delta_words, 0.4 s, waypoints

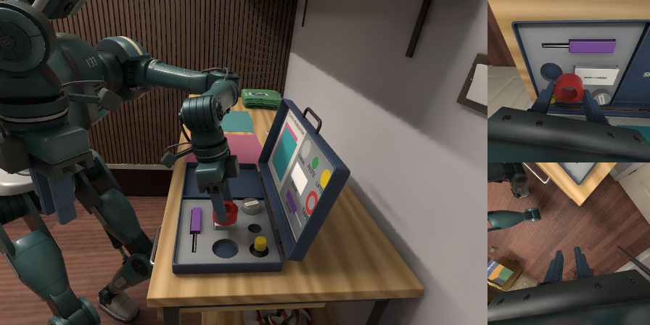R -221 256 311, -1 100 0, 87 1 -49, 22. L -8 383 507, 25 97 -3, 13 0 99, 52. Base. Camera 474, 4 47 88, 100 -8 0

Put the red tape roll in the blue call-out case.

R right 0 tipaway 0 L right 7 down 32 near 47 tipnear 1 cw 2 close 10 B500500500
